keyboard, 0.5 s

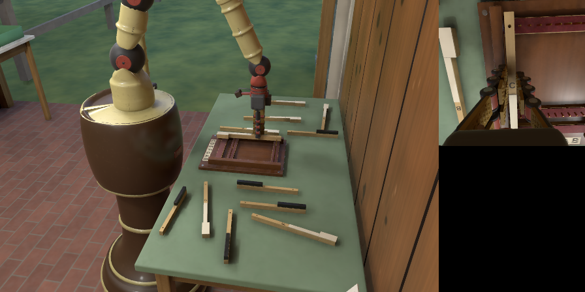R 132 754 1337, 0 100 0, -20 0 -98, 12. Base. Camera 1640, -2 52 85, 100 3 0

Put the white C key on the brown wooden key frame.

> f9 w1 x12
